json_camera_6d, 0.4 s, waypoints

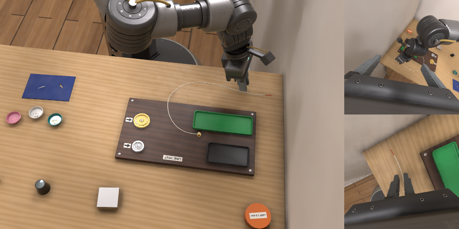R 204 -86 1054, 27 59 76, -35 80 -49, 13. L 190 -340 912, 12 99 12, -98 13 -12, 110. Camera 887, -1 -53 -85
{"right": {"position": [0.204, -0.086, 1.054], "rotation": [0.897, 0.136, -0.420, -0.350, 0.798, -0.491], "gripper": 0.013}, "left": {"position": [0.190, -0.340, 0.912], "rotation": [0.133, 0.101, -0.986, -0.984, 0.131, -0.119], "gripper": 0.110}}

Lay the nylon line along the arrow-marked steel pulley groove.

{"right": {"position": [0.206, -0.071, 1.074], "rotation": [0.933, 0.287, -0.218, -0.359, 0.794, -0.490], "gripper": 0.013}, "left": {"position": [0.189, -0.340, 0.912], "rotation": [0.132, 0.101, -0.986, -0.984, 0.131, -0.119], "gripper": 0.110}}
